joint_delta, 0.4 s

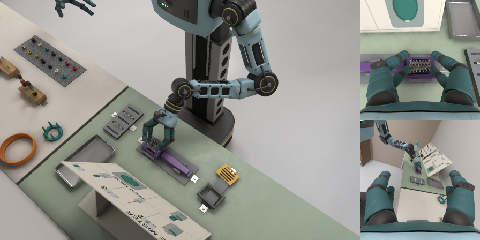R joints 34 117 -60 113 11 76 126, 340 -313 1146, 21 97 -15, 89 -12 43, 112, tips 19 -66 131, 19 66 131, -19 66 131, -19 -66 131. L joints 4 39 -28 124 4 -66 134, 514 206 915, 76 -1 -65, -1 -100 0, 43, tips 19 29 131, 19 -29 131, -19 -28 131, -19 29 131. Torso joints 739. Base. Camera 891 668 1920, -42 -37 -83, -63 78 -3

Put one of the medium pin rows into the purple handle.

R500501500500500500500500 L552483495474565433465508t500504500i500496500m500495500r500503499 B500500500
